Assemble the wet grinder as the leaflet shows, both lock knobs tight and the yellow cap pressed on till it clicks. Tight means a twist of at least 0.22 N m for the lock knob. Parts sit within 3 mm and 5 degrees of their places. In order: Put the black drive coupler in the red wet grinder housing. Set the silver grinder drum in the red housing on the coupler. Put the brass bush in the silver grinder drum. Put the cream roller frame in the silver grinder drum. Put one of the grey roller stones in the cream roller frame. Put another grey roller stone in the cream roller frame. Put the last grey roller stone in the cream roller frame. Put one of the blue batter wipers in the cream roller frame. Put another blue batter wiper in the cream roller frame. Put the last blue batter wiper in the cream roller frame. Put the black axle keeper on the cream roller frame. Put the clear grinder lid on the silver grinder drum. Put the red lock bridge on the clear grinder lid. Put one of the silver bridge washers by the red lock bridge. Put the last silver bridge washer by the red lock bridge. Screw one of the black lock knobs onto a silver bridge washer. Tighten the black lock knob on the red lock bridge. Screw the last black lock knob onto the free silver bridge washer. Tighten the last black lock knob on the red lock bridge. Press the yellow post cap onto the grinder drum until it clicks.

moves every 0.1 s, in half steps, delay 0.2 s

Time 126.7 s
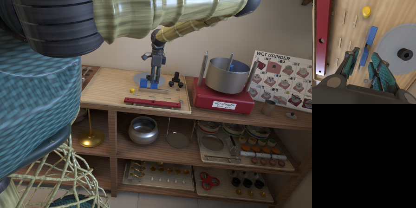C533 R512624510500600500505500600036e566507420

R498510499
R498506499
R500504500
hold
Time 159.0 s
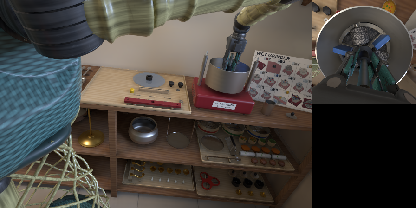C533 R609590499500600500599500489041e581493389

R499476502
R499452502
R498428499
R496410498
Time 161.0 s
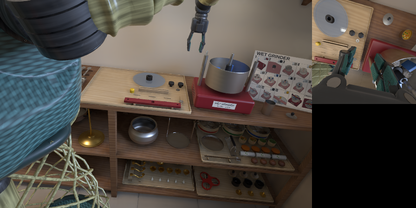C533 R561578521500600500599500489054e567480409

R420554537
R420552537502500501500
R418554536
R418554536502500501505
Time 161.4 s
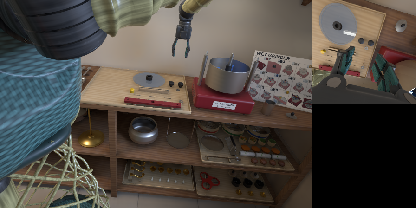C533 R543590530500600499599499489060e560485421

R417556537
R420554537
R420556537500500500500
R425558535
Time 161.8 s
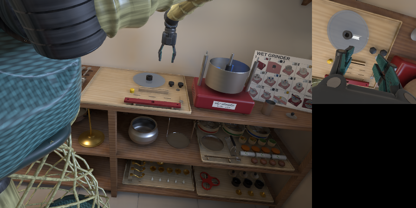C533 R526602538500600500599500489065e552492433

R434562530
R451562523
R470558512
R484546506
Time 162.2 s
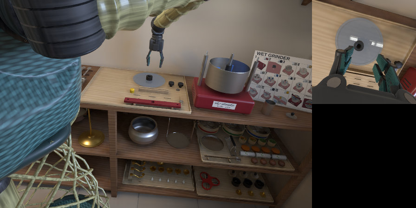C533 R510615546500600499599500489065e542502445

R492534503
R497526501
R500518500
R500510500
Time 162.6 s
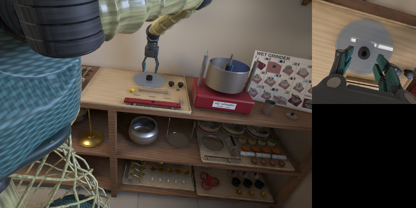C533 R505626548500600500599500489065e538509449

R498506499
R498504499
hold
R501500498
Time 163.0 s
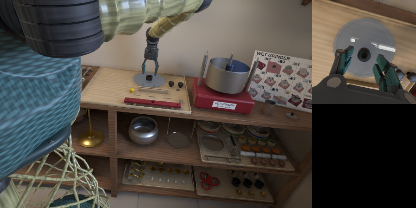C533 R505629548500600500599500489065e538511449

R501500498
hold
R499500502
hold
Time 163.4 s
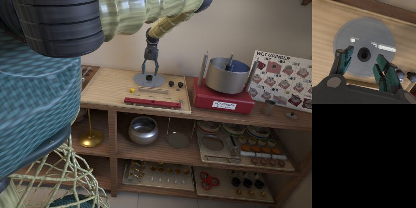C533 R505629548500600500599500489065e538511449

hold
hold
R498512499
R499526502e493514505
R499532502e488516510
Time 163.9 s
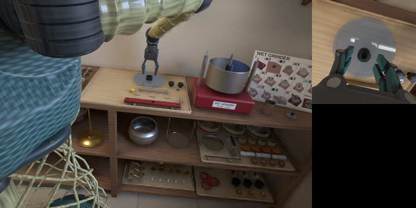C533 R505629548500600500599500489065e538511449

R499528502e493516505
R501522498
R501514498
R500510500
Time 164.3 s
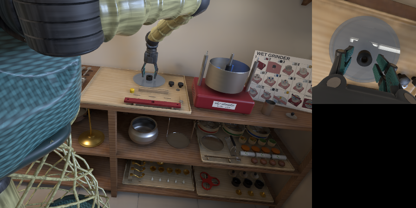C533 R505635548500600500599500489065e536515451

R500506500
hold
R500500500
R500500500500500500460
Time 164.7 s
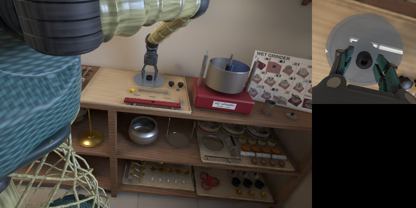C533 R505638548500600500599500489065e536517451

R500500500500500500460
R500500500500500500460
R500498500500500500460
R498500499500500500490
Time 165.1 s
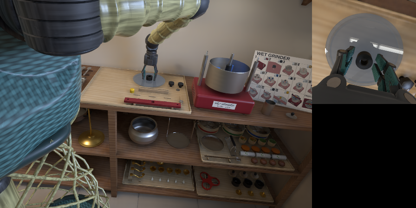C533 R505638548500600500599500489051e536517451

R498498499500500500490
R500498500500500500490
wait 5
R500484500
R501464498
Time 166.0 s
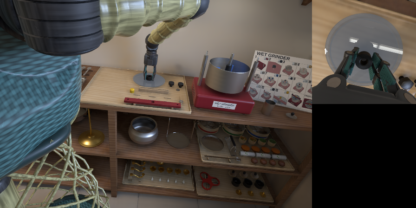C533 R505638548500600500599500489039e536517451

R507438495
R517420488
R529408481
R540408473
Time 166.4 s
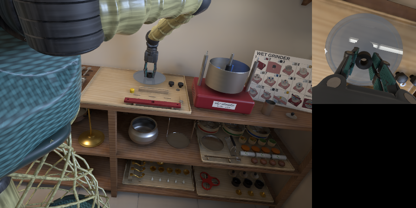C533 R506631548500600500599500489039e537512449

R550410466
R555414465
R555416465
R554414466
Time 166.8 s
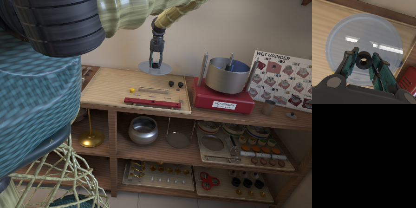C533 R514611542500600500599500489039e546498441

R554414466
R555414465e529446445
R554416462e527448444
R556414463
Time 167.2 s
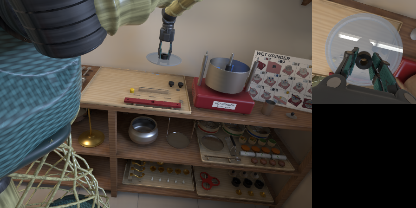C533 R526593535500600500599500489039e554486429

R558416464
R557418465
R561424465
R569430464
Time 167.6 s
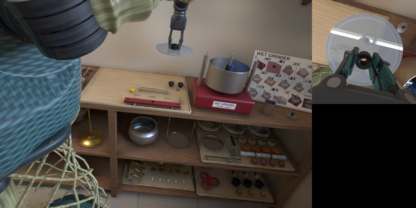C533 R538575526500600500599500489039e560475416

R578440463
R586450462
R590462462
R593472465
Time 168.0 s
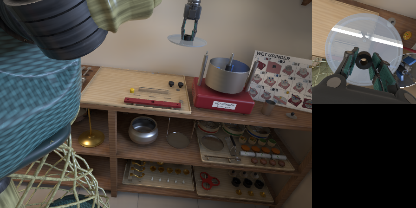C533 R553560518500600500599500489039e566469403

R596484467
R598494468
R600502469
R599506470
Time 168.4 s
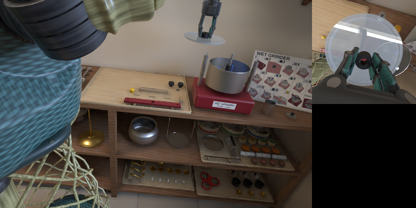C533 R573554510499600500599501489039e571470393

R594508472
R587506473
R571508477
R555508483
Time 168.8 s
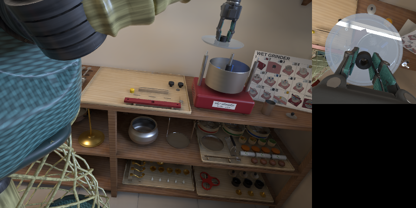C533 R595555503499600500599501489039e576474387

R534512490
R518516495
R507516499
R501512498
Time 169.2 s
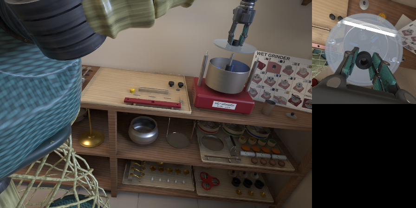C533 R608558499499600500599501489039e578478385

R498508499
R498504499
hold
hold
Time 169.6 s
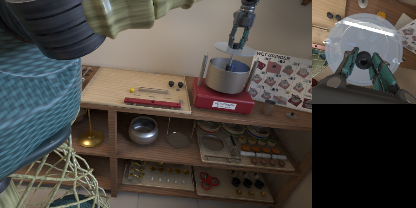C533 R609561499500600500599500489039e578480385

hold
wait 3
R499508502
R498516504
R499520502
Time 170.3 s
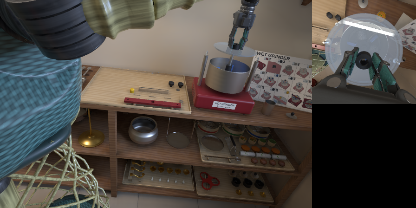C533 R609561499500600500599500489039e578480385

R499520502
R498520499
R498522499
R498532499
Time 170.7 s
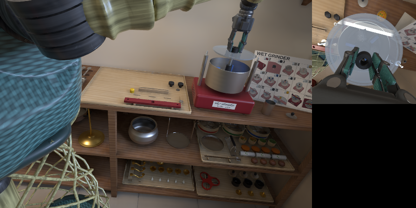C533 R609566499500600500599500489039e579482386

R497542501
R497544501
R498540499
R498530499
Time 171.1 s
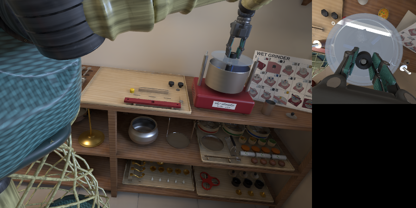C533 R609574499500600500599500489039e579485387

R498522499
R498516499
R500512500
R499506502
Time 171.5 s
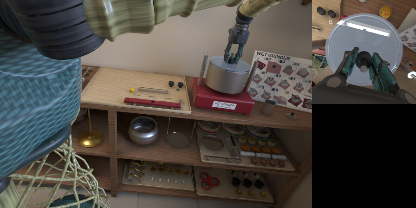C533 R609581499500600500599500489039e580488388

R497504501
hold
hold
hold
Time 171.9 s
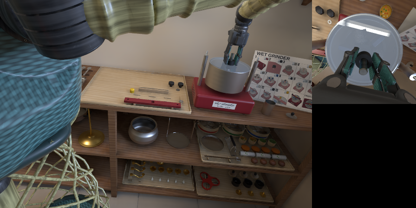C533 R609582499500600500599500489039e580489388

R500502500500500500517
hold
hold
hold
R497496501
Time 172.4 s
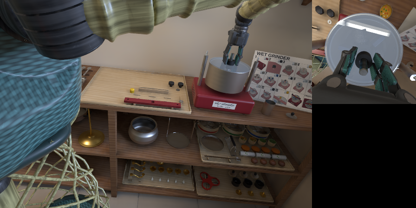C533 R609583499500600500599500489055e580489388

R497484501
R497468501
R494442499500498500500
R485422495498494499500
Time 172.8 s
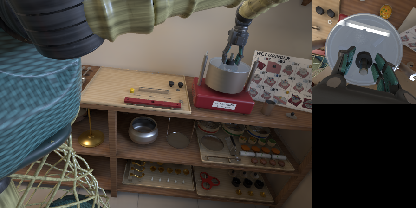C533 R609581499500600500599500489056e580489388

R461416488500486500500
R437428483499476502497
R421450479500468500497
R411472477500466500500
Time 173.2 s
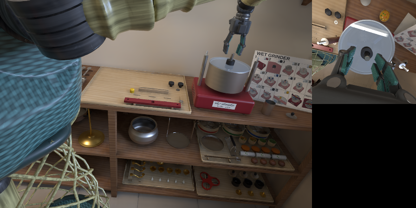C533 R605567498500600500600500494056e579481384

R412490475497464501500
R412500475497464501500
R415512478499464502500
R418522477499464502497
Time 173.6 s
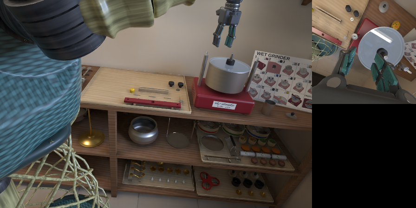C533 R587559493501600500598499519053e579474376

R422534477499464502500
R424542478499462502500
R425550481499462502500
R428558483499464502500
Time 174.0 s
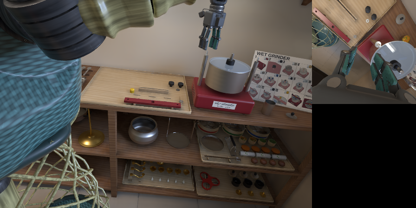C533 R569564488501600500589499545050e580474373

R429562481499464502500
R432562480501464503500
R430564479501464503500
R430564479499464502500
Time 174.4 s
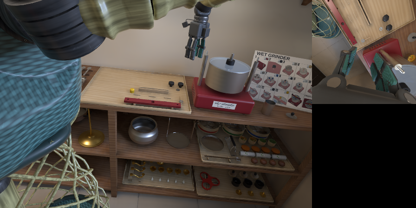C533 R554576484501600499573500568050e580478375

R431564482500464500500
R431562482500464500500
R429562481499464502500
R432564480501464503500
